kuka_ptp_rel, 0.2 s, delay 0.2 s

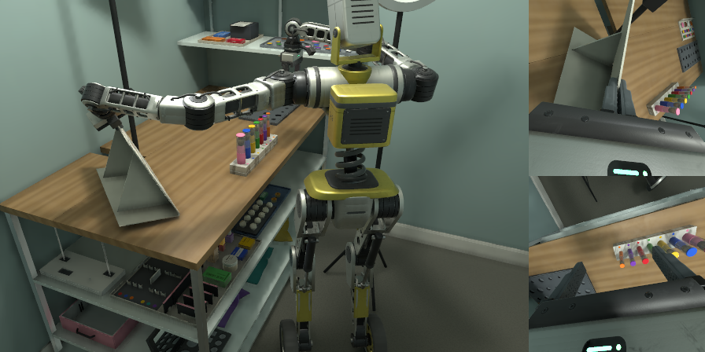R joints 102 -13 -83 60 -82 99 14, 423 135 1098, 0 0 -100, -87 49 0, 110. L joints 93 127 -82 53 126 -87 -42, 87 745 1073, 71 -3 -71, 36 -84 40, 3. Torso joints 439. Base. Camera -1232 384 1606, 87 -7 -49, -9 -100 0

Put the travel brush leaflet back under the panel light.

R: PTP_REL {A1 0.00, A2 -0.07, A3 -0.01, A4 -0.09, A5 -0.01, A6 0.01, A7 -0.03}
R: GRIP(110.0)
L: PTP_REL {A1 -0.22, A2 -2.86, A3 0.12, A4 -2.76, A5 0.17, A6 -4.89, A7 -4.81}
L: GRIP(0.0)
